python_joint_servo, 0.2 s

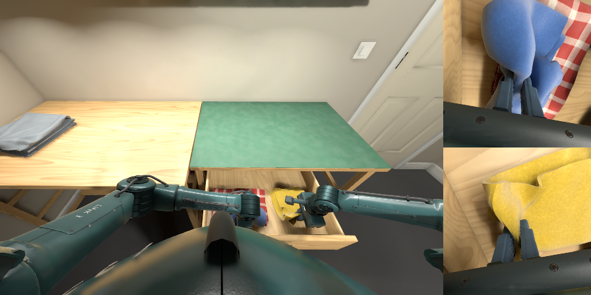R joints 55 65 -102 108 50 -52 -30, 343 -315 685, 12 0 -99, 99 -1 12, 11. L joints 51 1 -100 86 36 -81 4, 347 -76 692, 25 1 -97, 97 -2 25, 12. Torso joints 385. Base. Head 0 45. Camera 110 0 1315, 71 0 -71, 0 -100 0
right.servo_j([0.953, 1.142, -1.775, 1.893, 0.874, -0.899, -0.523])
right.gripper.move(0.011)
left.servo_j([0.893, 0.017, -1.743, 1.495, 0.635, -1.406, 0.064])
left.gripper.move(0.012)
torso.move(0.385)
base.move(0.000, 0.000, 0.000)
head.move(0.001, 0.787)

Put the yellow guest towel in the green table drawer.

right.servo_j([0.949, 1.140, -1.770, 1.890, 0.852, -0.889, -0.511])
right.gripper.move(0.005)
left.servo_j([0.893, 0.013, -1.745, 1.484, 0.619, -1.402, 0.073])
left.gripper.move(0.008)
head.move(0.002, 0.786)
